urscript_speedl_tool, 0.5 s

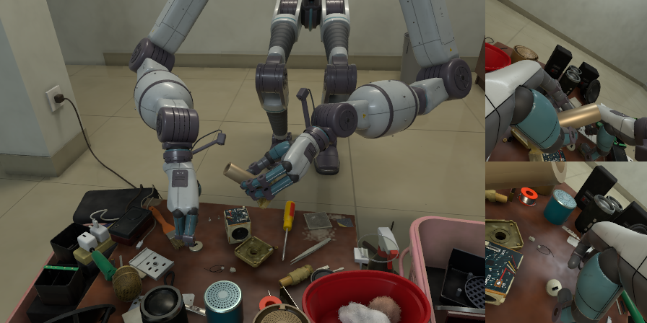R -144 601 660, -1 100 -1, 1 -1 -100, 23, tips 24 28 133, 25 89 135, 9 54 93. L -5 481 693, -89 45 -3, -3 0 100, 24, tips 22 -34 153, 30 -80 154, 7 -77 154. Camera 648, -2 53 85, 100 4 0

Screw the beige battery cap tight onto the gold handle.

speedl(in_tool([0.001, 0.000, 0.034, 0.04, 0.04, 0.02]), a=5) # right
rq_move(205) # right
set_thumb([0.000, 0.000, 0.000]) # right
set_index([0.000, 0.000, 0.000]) # right
set_middle([0.000, 0.000, 0.000]) # right
speedl(in_tool([0.000, 0.001, 0.000, 0.00, 0.00, 0.00]), a=5) # left
rq_move(234) # left
set_thumb([0.000, 0.000, 0.000]) # left
set_index([0.000, 0.000, 0.000]) # left
set_middle([0.000, 0.000, 0.000]) # left
